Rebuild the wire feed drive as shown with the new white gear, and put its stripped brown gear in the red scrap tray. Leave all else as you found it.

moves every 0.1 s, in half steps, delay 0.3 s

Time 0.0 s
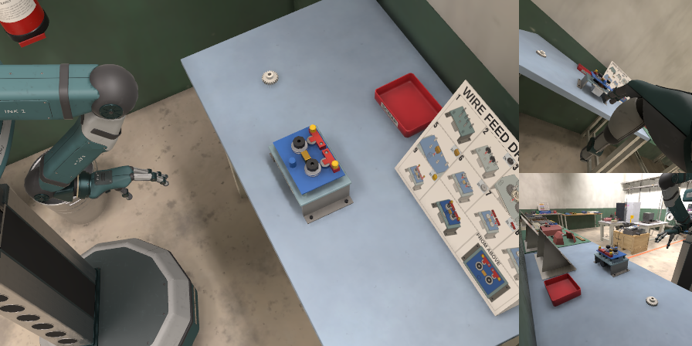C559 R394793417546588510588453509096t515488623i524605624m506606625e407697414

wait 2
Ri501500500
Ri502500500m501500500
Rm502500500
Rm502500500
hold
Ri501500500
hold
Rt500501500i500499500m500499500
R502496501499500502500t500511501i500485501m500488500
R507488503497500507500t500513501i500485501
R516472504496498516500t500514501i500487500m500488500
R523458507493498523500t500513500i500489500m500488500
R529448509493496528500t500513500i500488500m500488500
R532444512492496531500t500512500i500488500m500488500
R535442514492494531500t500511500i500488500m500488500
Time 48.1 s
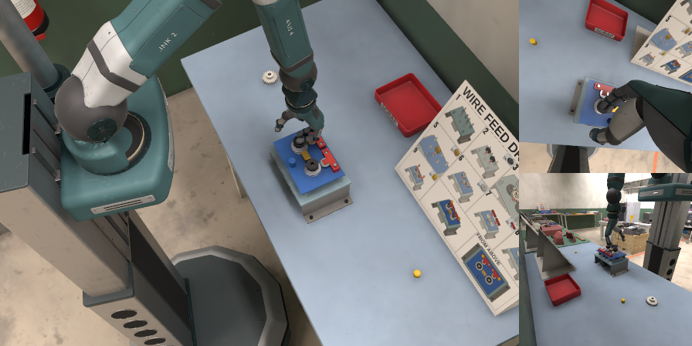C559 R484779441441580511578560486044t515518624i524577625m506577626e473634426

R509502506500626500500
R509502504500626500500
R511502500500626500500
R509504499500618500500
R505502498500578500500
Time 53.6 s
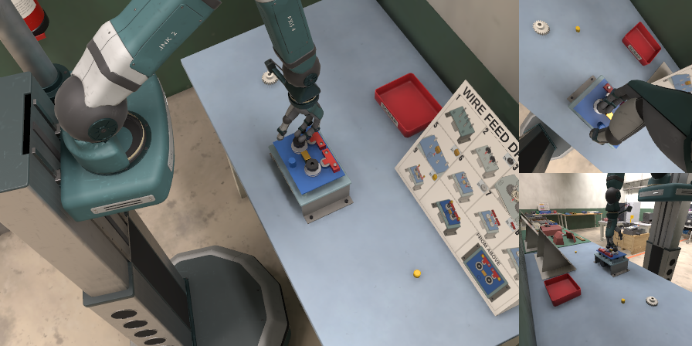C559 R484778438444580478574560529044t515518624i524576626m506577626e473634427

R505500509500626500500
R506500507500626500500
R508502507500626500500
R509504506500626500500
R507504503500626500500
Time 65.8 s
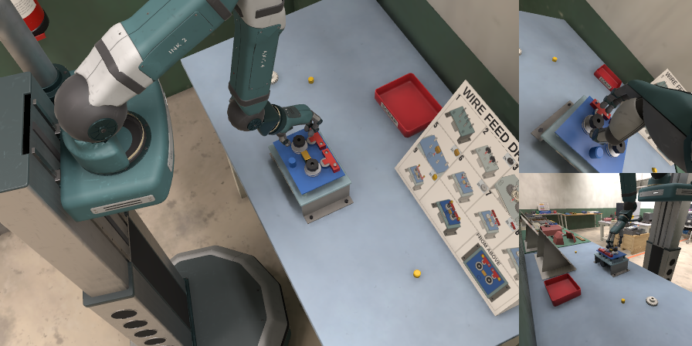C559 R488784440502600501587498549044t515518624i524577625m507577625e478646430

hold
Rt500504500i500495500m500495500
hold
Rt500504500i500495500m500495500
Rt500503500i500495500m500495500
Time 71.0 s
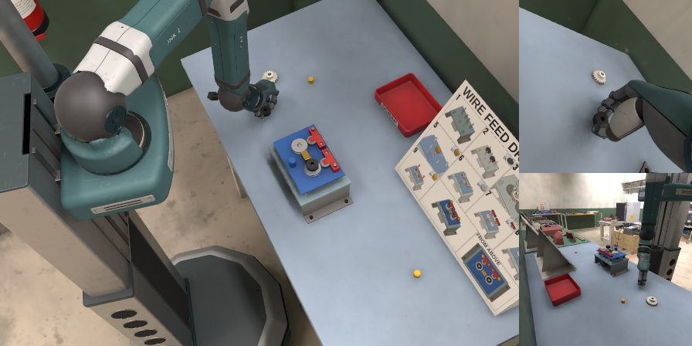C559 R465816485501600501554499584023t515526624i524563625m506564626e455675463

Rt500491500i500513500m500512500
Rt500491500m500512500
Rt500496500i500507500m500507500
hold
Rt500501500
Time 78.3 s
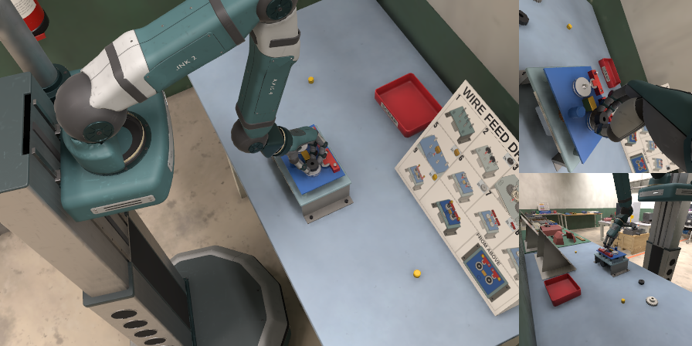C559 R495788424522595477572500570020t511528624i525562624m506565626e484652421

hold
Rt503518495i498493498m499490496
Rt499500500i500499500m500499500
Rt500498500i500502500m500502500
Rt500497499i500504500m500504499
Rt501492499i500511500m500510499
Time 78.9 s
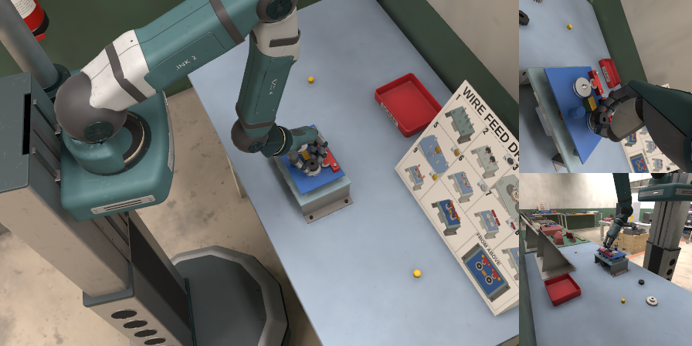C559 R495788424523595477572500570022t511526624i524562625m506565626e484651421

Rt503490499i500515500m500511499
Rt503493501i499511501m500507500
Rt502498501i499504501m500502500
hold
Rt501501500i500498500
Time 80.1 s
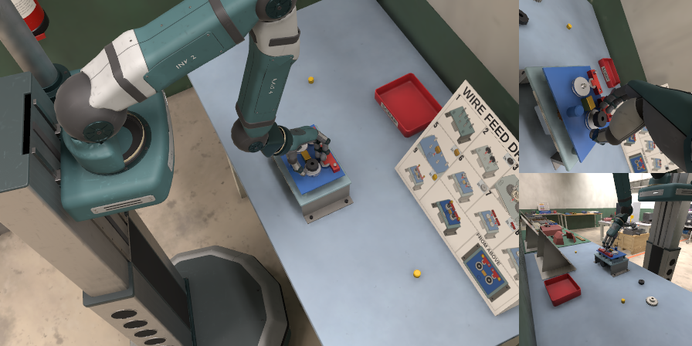C559 R495787424522595477572500570044t515517624i524576625m506577625e484651420

R495490502540568535500
R497492503550588543500
R497492503548594542500
R499494504546596542500
R498492506542598540500
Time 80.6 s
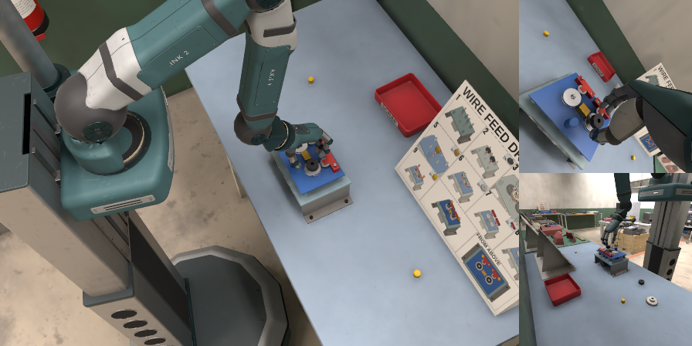C559 R494783425502600492590502544044t515517624i524576625m506577625e482643418

R501492503539600539500
R504492501535602537500
R508494501530604538500
R508496501527606536500
R510496497521606534500
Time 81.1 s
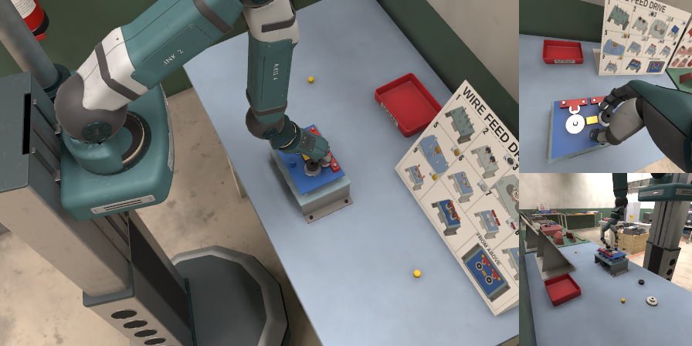C559 R492781428481590540589533468044t515517624i524576625m506577625e480637415

R510496495517608533500
R511498494514608531500
R511502494508610529500
R511502494502610529500
R509502493499604525500
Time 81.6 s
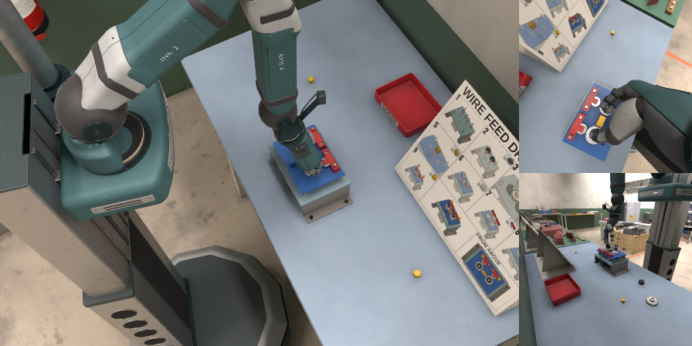C559 R495779429509576565518563424044t515517624i524576625m506577625e478634415

R507502494496568516500
hold
R501500498499504502500
hold
R500500500
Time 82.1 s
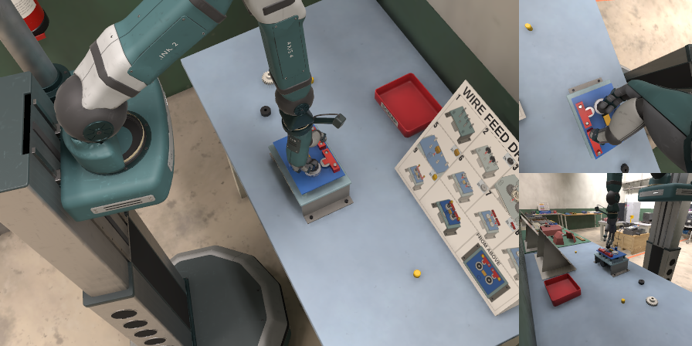C559 R499780427539580546448560439044t515517624i524576625m506577625e477634418

R499502502
R499512502
R499520502500492500500
R497516501500450500500
R496512505501404498500i500503501
R495510507501378498500i500506501m501505501
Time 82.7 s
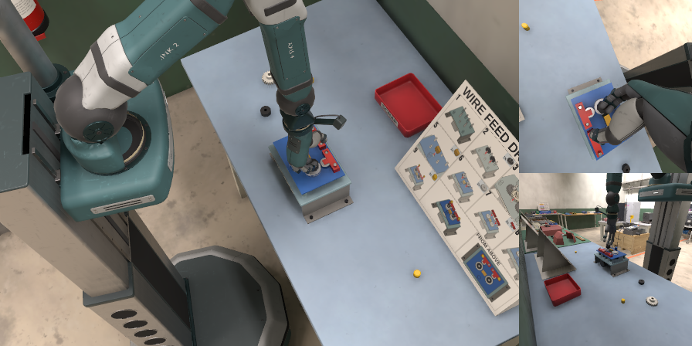C559 R498781427538580546449560438041t515517624i524573625m506574624e478635418

R493508506501374498500i500507501m501507502
R491508505501374498500i500508501m501508502
R490508503500372500500i501509501m501508502
R491510501500370500500i501509501m501509502
R492510499500372500500i501509501m501509502
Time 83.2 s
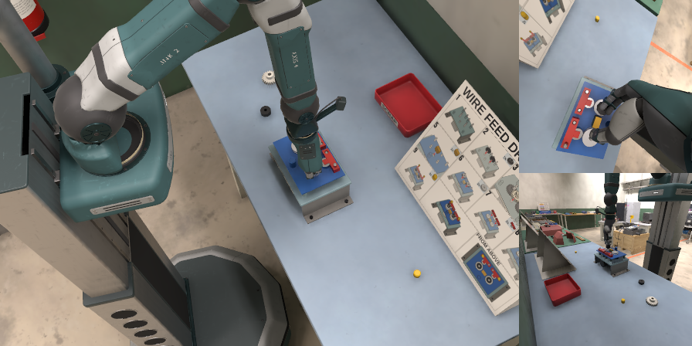C559 R495781427484580558522560423040t515517624i523572625m506572624e479635414

R493510495500372500500i501510502m501510502
R493510495500372500500m501511502
R496510494500372500500i501511502
R497510492500372500500m501511502
R501510492499372502500i502512501m501511502
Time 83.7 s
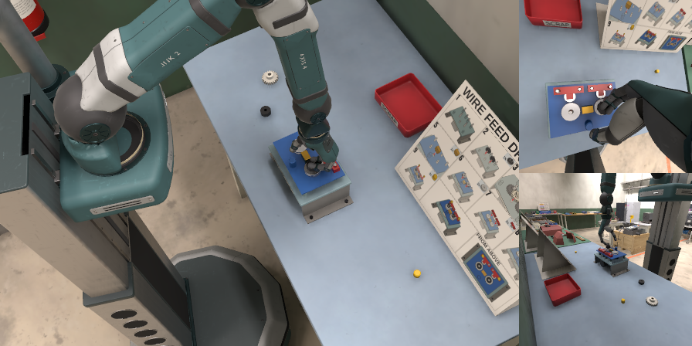C559 R492781424441580511579560486041t515517624i523573625m506573624e480636413

R503510493499370502500i503513501m501512503
R505510493499372502500
R507510494499372502500i503514501m501512503
R508510497499372502500i503514501m501513502
R508512497497372501500i503515501
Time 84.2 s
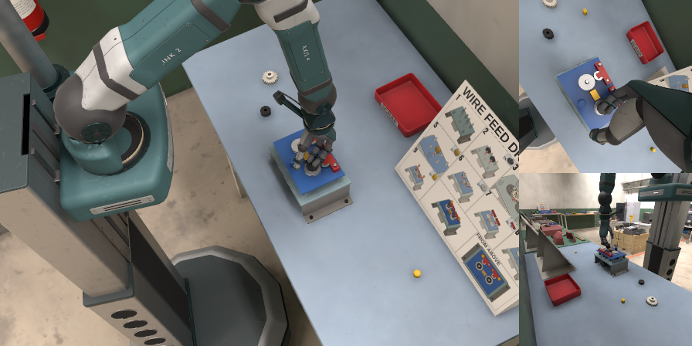C559 R493781420460580456555559559042t515517624i523573625m506574625e479637416

R508512501497372501500m501514502
R508512501497372501500i503516500
R507510503497372503500
R507512505497372503500i503517500m500514502
R505512509497372501500m500515502
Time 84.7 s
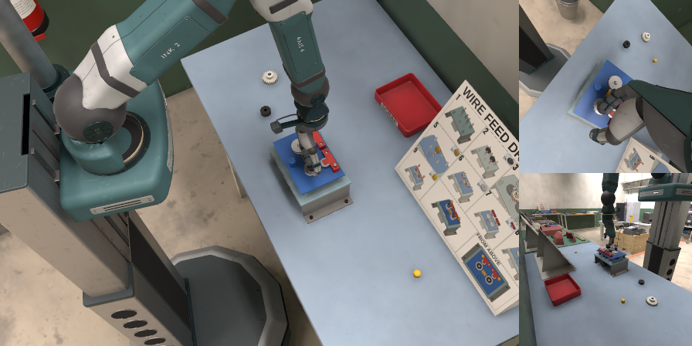C559 R498781420529580447464560571042t515517624i524574625m507575625e477636420

R503510508499380502500
R502498505499420502500i502517501
R499488502499474502500
R495490496500542500500m500512501
R495496491500594500500i501509499m499506500
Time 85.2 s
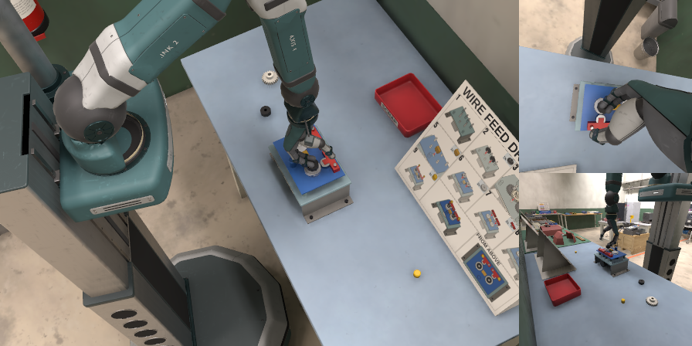C559 R501780423560580492421560511044t515517624i524576625m507576625e476635421

R495500490500622500500i500503499m499501500
R497502492500628500500i499500500m499497500
R494502493500628500500i499497500m500494499
R491502494500626500500i499495500m500492499
R490500498500626500500i499493500m500492499
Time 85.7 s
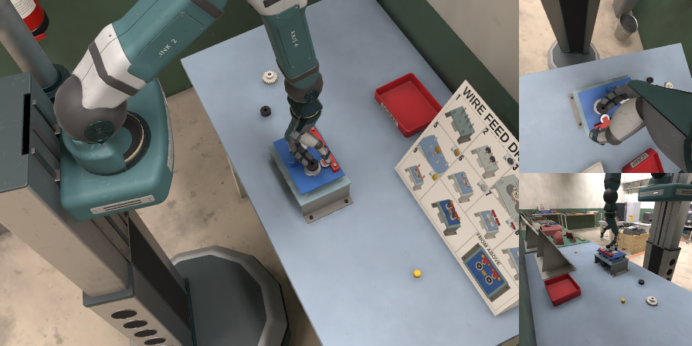C559 R499778420545580460440560553056t515517624i526588626m506588627e476633420

R491500501501626498500i499492500m500494499
R491500501501626498500
R490502503500626500500i500496500
R491502505500626500500
R493502508500626500500
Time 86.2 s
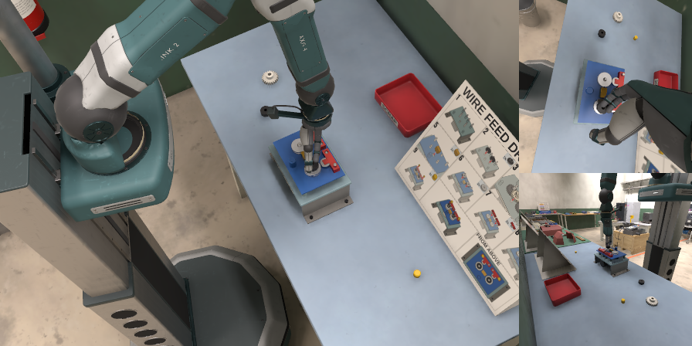C559 R494779419477580444530560574046t515517624i524578626m506577625e478634417

R496500509500626500500
R498500510500626500500
R501500509500626500500
R501502509500626500500
R503502510500626500500
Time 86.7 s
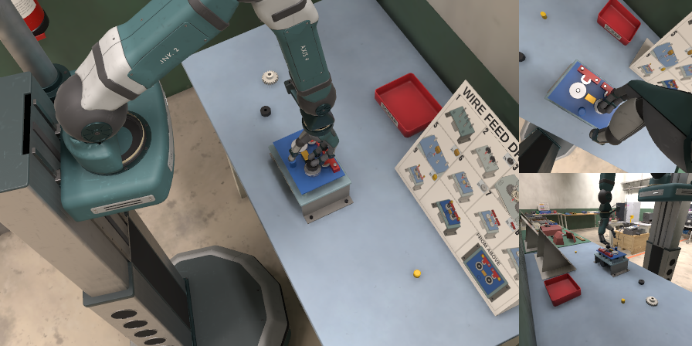C559 R491779423441580489578560514045t515517624i524576626m506577625e479634414

R505502509501626498500
R508502507501626498500
R509502506500626500500
R510502502500626500500
R511502500500626500500
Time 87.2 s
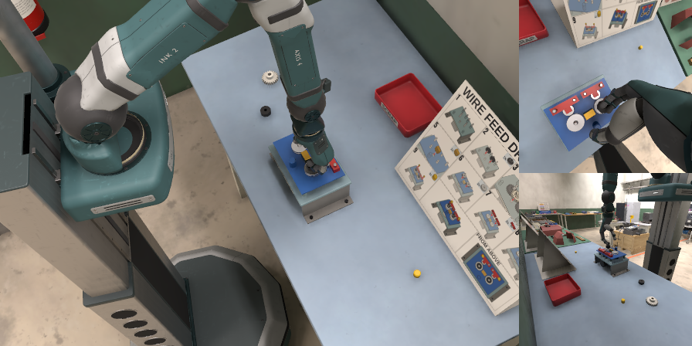C559 R493779427464580548548560436045t515517624i524576626m506577625e478633413

R510502497500626500500
R508502497500618500500
R505502498500576500500
R503500499500532500500
hold
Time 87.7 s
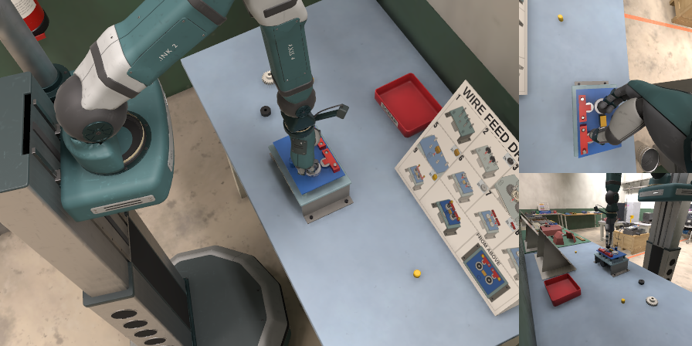C559 R498780428533580551457560433045t515517624i524576626m506577625e477633417

hold
R500512500
R500522500499490502500
R497518501499450502500
R496512505500404500500i500504500
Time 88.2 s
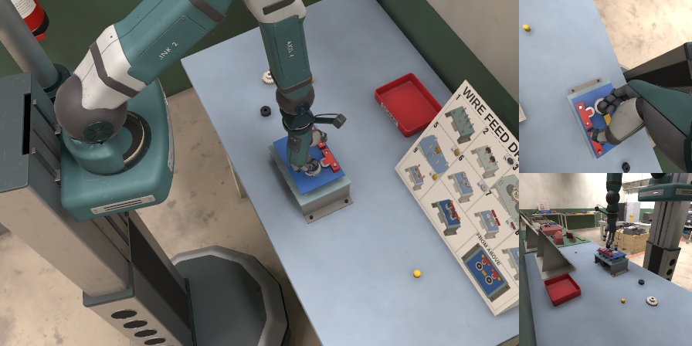C559 R499780427540580546448560440044t515517624i524576626m506577625e477634418

R493508508501378498500i500506501m501505502
R491508505501372498500i500508501m501506502
R490508503500372500500i500509501m501508502
R491508501500372500500i500509501m501508502
R492508499500374500500i500510501m501509503
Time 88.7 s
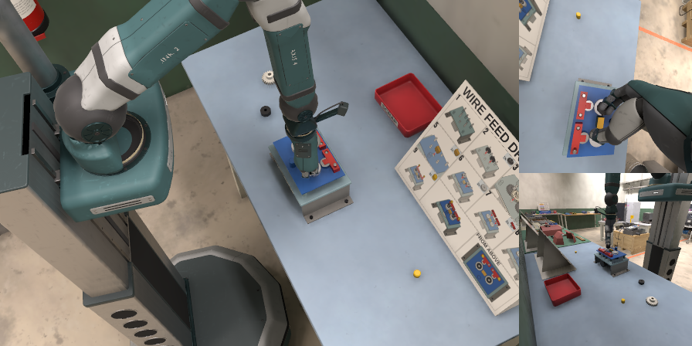C559 R495781428496580560505560420040t515517624i524571625m506572624e479635415

R491508496501372498500i500511501m502509503
R494508493501372498500m502510503
R497510492500372500500i501511502m502510503
R499510491500372500500i501512502m502511503
R499510491500372500500m502512503
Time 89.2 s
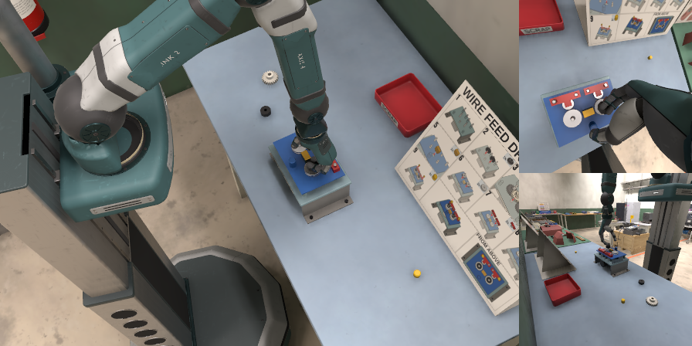C559 R491781425445580524574560469041t515517624i523573624m506573625e480636413

R503510493499370502500i501514501m502513502
R505510493499370502500m502513502
R507510494499372502500i501515501m502513502
R509510495499372502500i502515501m502514502
R510510497499372502500i502516500m502514502
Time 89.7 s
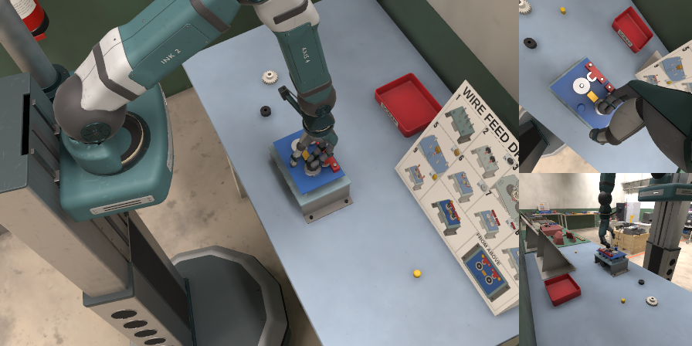C559 R492781421451580466566560545041t515517624i523573625m506573625e480636415

R509510499499372502500m502515502
R510510502499372502500i502517500
R509510506499370502500m501516502
R508510507499370502500i502517501
R505510509499372502500m501516502
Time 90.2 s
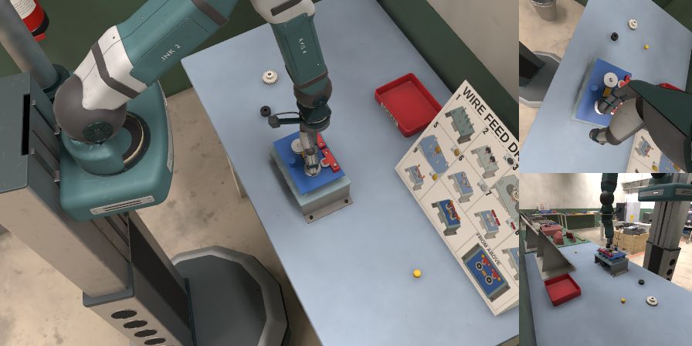C559 R497781419516580442481560578042t515517624i524574625m507574625e478636419

R505510510499372502500i502518501
R503510510499380502500m500516501
R500498506499420502500m500516502
R497490503499476502500i501518500
R494490498499542502500
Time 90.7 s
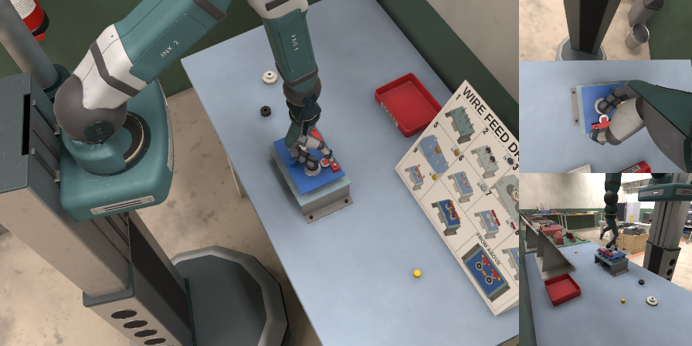C559 R501780422558580482424561525043t515517624i524575625m507575625e477635421

R497496492500594500500i501510499m500506500
R495500490500622500500i500504499m499501500
R495502491500626500500i500500499m499497499
R494502493500626500500i500497500m499494500
R493502495500628500500i500495500m500491499
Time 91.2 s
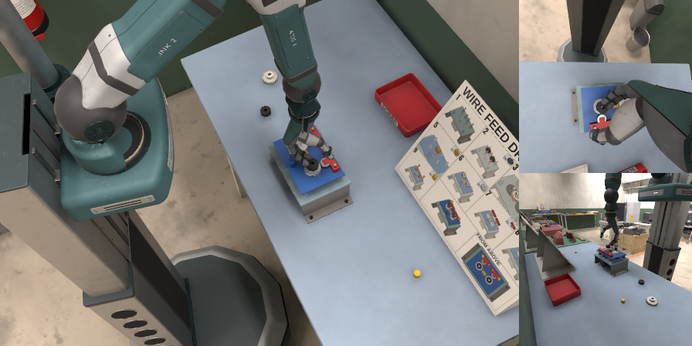C559 R499778421549580465435560546057t515517624i525589626m507589627e475633420

R491502496500626500500i499491500m500491499
R490500498501626498500i499491500
R490500503500626500500i499493500
R491500505500626500500
R491502505500626500500m500499500
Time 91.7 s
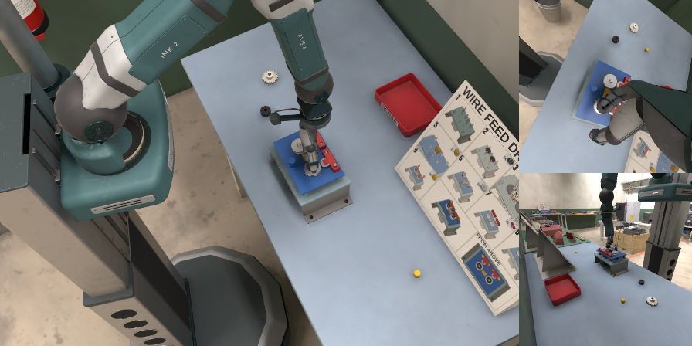C559 R495778419490580441513560579047t515517624i524580625m506578625e477634418

R493502506500626500500
R494500509500626500500
R496500509500626500500
R500500511500626500500
R503502510500626500500
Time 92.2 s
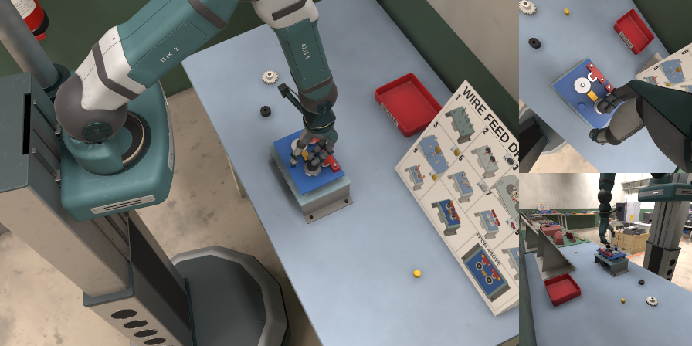C559 R491779422444579476573561532044t515517624i524576625m506576625e478634415

R505502509501626498500
R505502509501626498500
R506502507500626500500
R509502506500628500500
R509502504500626500500
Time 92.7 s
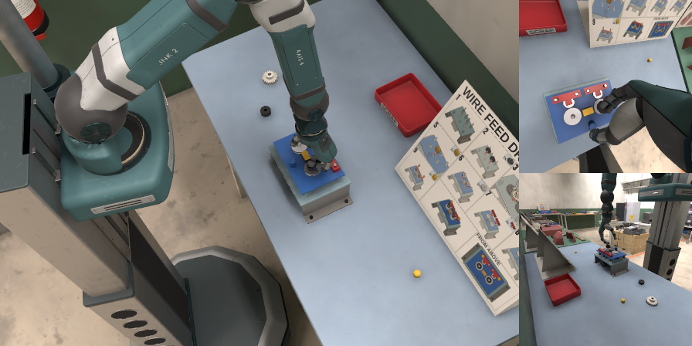C559 R493779427459580544555560442044t515517624i524576625m506576625e478633413

R510502502500626500500
R510502497500626500500
R508502497500618500500
R506502496500578500500
hold
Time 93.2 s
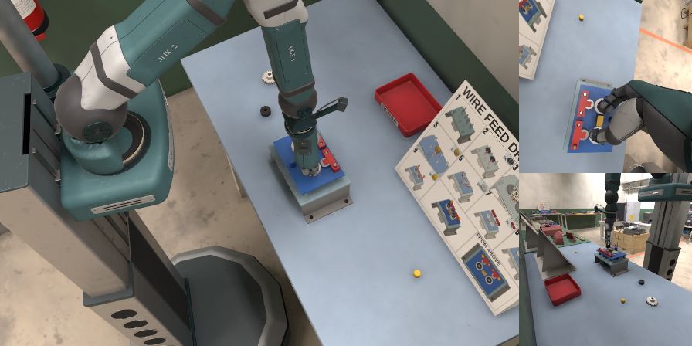C559 R497779428515580558480560423044t515517624i524576625m506576625e477633415

hold
R500500500
R500502500
R500510500
R500518500499492502500
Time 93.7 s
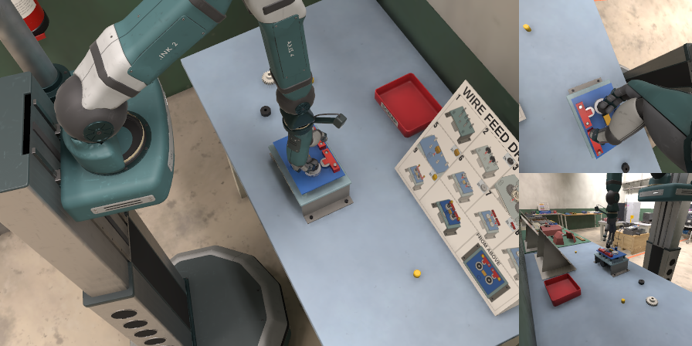C559 R499779427539580546448560439044t515517624i524576625m506576625e477633418

R497516501499452502500
R495512507500406500500
R493508506501378498500i501505501m501505501
R491508505501372498500i501507501m501507501
R490508503501372498500m501508502
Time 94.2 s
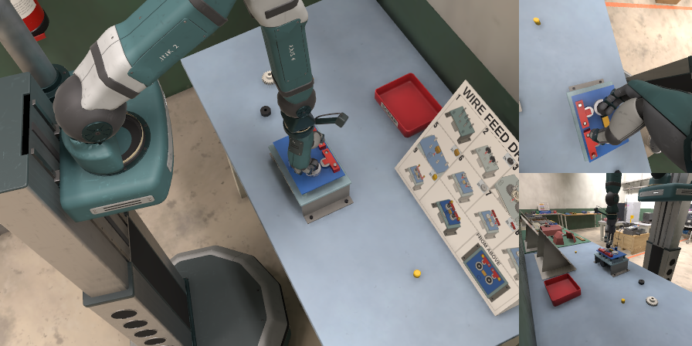C559 R497781427522580556469560426040t515517624i523572624m506572624e478635417

R491508501500374500500i500508502m501508502
R492508499500372500500i500509502m501509502
R493508497500372500500
R493510495500372500500i501510501m501509502
R494510493500372500500i502510501m501510502
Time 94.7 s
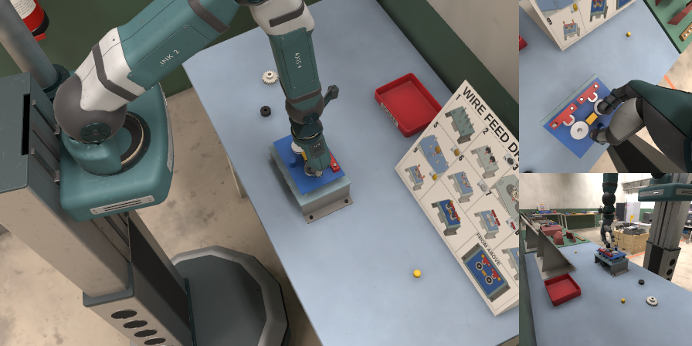C559 R493781427460580545552560440041t515517624i523573625m506573624e479635413

R497510492500370500500i502511501
R499510491500372500500i502512501m501511502
R501510492499372502500m501511503
R503510493499372502500i502513501m501512503
R505510493499372502500i503514501
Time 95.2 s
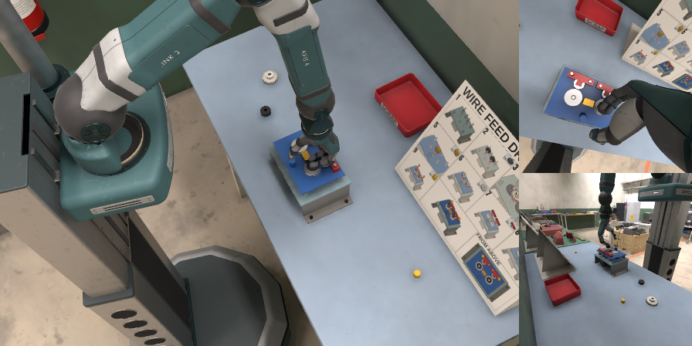C559 R491781423441580491579560513041t515517624i523573625m506574624e480636414

R507510494499370502500m501513502
R508510497499372502500i503515501m500514502
R509510499499372502500
R508510501499372502500i503516501m500514502
R509510504499370504500m500515502
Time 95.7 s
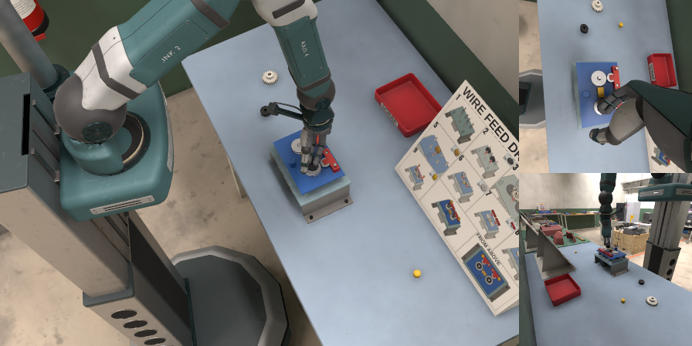C559 R495781419489580441516560579042t515517624i523574625m507574625e478636418

R509510506499372504500
R506510507499372502500i503517500
R503510508499372502500m501515502
R503510510499380502500i502517500
R500498506499422502500
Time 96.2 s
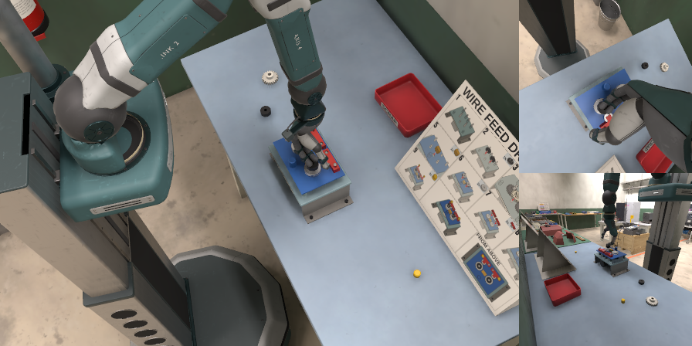C559 R499780420544580459442560555043t515517624i524574625m506575625e477635421

R497488501500474500500i501517500
R497490497500542500500
R497496492500594500500i501508500m500505501
R495500490500622500500i500502500m499500500
R495502491500628500500i500498500m499497500
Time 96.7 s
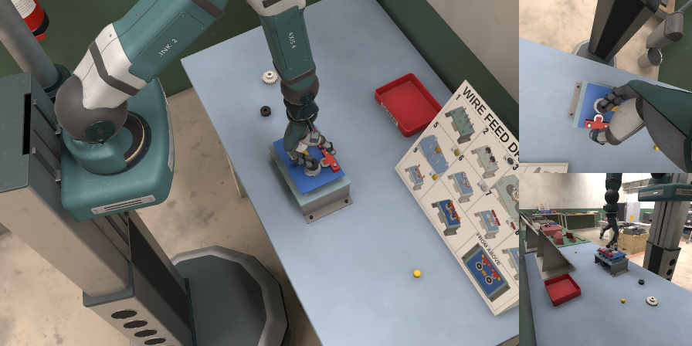C559 R500778423559580488422560516055t515517624i525587626m507587627e475633420

R494502493500628500500i499496500m499493499
R493502495500626500500i499494500m500490498
R491500496500626500500i499492500
R491500501500626500500i499492500m500495499
R490500503500626500500
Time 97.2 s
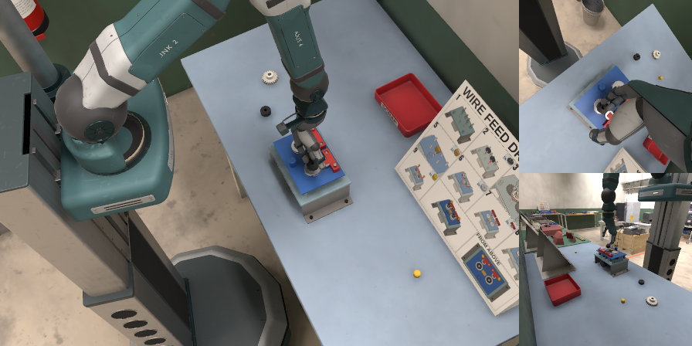C559 R497778419522580444469560574053t515517624i525586626m506583626e476634420

R490500505500626500500
R491500505500626500500
R493502506500626500500
R494502509500626500500
R496502509500626500500
